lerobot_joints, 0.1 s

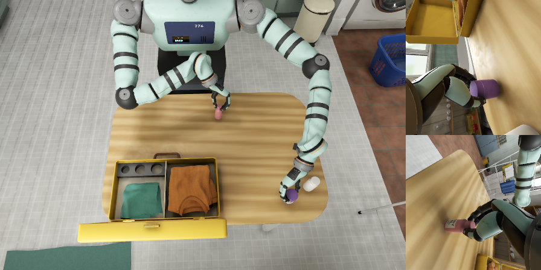R joints 77 18 -71 124 64 -103 64, 344 116 80, 36 -9 -93, 25 97 0, 13, tips 13 25 104, 18 53 105, 3 49 105. L joints 72 64 -67 65 110 -37 -53, 704 356 55, 46 27 -85, -50 86 0, 37, tips 13 -16 104, 17 -65 105, 3 -65 105. Torso joints 192. Base. Camera 937 28 981, -46 2 -89, 2 100 1
{"right_j1.pos": 77.5, "right_j2.pos": 17.6, "right_j3.pos": -71.2, "right_j4.pos": 124.0, "right_j5.pos": 64.1, "right_j6.pos": -103.3, "right_j7.pos": 64.1, "right_grip.pos": 17, "right_thumb_x.pos": 13.2, "right_thumb_y.pos": 25.0, "right_thumb_z.pos": 103.8, "right_index_x.pos": 17.8, "right_index_y.pos": 52.5, "right_index_z.pos": 104.6, "right_middle_x.pos": 3.0, "right_middle_y.pos": 49.5, "right_middle_z.pos": 105.0, "left_j1.pos": 72.0, "left_j2.pos": 63.7, "left_j3.pos": -66.6, "left_j4.pos": 64.7, "left_j5.pos": 109.5, "left_j6.pos": -37.2, "left_j7.pos": -52.8, "left_grip.pos": 46, "left_thumb_x.pos": 12.9, "left_thumb_y.pos": -16.0, "left_thumb_z.pos": 104.4, "left_index_x.pos": 17.5, "left_index_y.pos": -65.5, "left_index_z.pos": 105.3, "left_middle_x.pos": 3.0, "left_middle_y.pos": -65.3, "left_middle_z.pos": 105.2, "t1.pos": 192.0, "forward.pos": 0.0, "left.pos": 0.0, "turn_left.pos": 0.0}

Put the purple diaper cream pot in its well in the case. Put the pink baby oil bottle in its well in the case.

{"right_j1.pos": 78.2, "right_j2.pos": 17.6, "right_j3.pos": -70.6, "right_j4.pos": 124.3, "right_j5.pos": 65.4, "right_j6.pos": -104.1, "right_j7.pos": 64.7, "right_grip.pos": 0, "right_thumb_x.pos": 13.2, "right_thumb_y.pos": 32.8, "right_thumb_z.pos": 101.9, "right_index_x.pos": 17.7, "right_index_y.pos": 48.9, "right_index_z.pos": 103.7, "right_middle_x.pos": 3.3, "right_middle_y.pos": 45.6, "right_middle_z.pos": 103.2, "left_j1.pos": 72.5, "left_j2.pos": 64.3, "left_j3.pos": -66.8, "left_j4.pos": 65.5, "left_j5.pos": 109.4, "left_j6.pos": -37.7, "left_j7.pos": -52.0, "left_grip.pos": 27, "left_thumb_x.pos": 13.8, "left_thumb_y.pos": -28.6, "left_thumb_z.pos": 102.2, "left_index_x.pos": 17.9, "left_index_y.pos": -55.9, "left_index_z.pos": 103.9, "left_middle_x.pos": 3.2, "left_middle_y.pos": -62.9, "left_middle_z.pos": 104.4, "t1.pos": 192.1, "forward.pos": 0.1, "left.pos": 0.3, "turn_left.pos": 0.0}
